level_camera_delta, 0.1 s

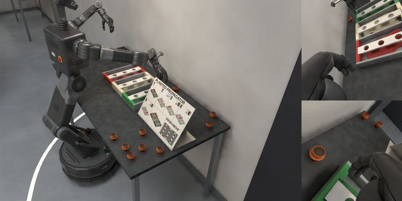R 91 1045 1715, -1 100 0, 71 0 -70, 61, tips 15 8 124, 24 84 125, 6 85 125, -10 40 66, -22 39 59. L -379 824 2203, -1 100 -1, -81 0 58, 72, tips 15 -3 124, 24 -90 126, 6 -90 125, -10 -40 66, -21 -39 60. Base. Camera 1157, 0 59 81, 100 -1 0

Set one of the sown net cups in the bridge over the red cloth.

R517500501500486500493t500504500i500497500m500497500r500500499l500500500 L499500500500500500499t500500500i500499500m500499500r500500500l500500500 B500500500
